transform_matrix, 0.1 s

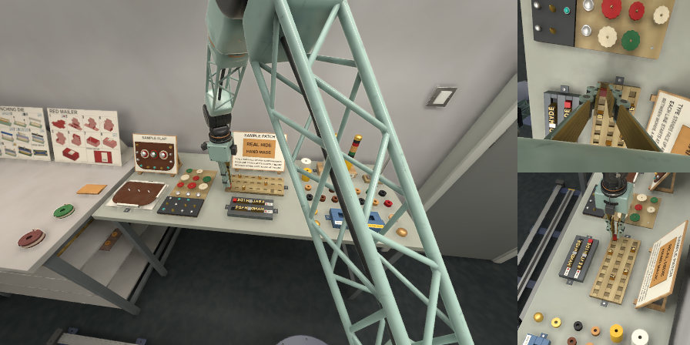R 686 443 57, 0 0 -100, 100 0 0, 16. Camera 64 219 660, 76 8 -65, 11 -99 0
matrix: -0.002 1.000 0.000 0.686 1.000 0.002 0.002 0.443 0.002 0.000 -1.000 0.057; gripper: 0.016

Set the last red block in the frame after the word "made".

matrix: -0.003 1.000 0.000 0.668 1.000 0.003 0.000 0.436 0.000 0.000 -1.000 0.081; gripper: 0.013
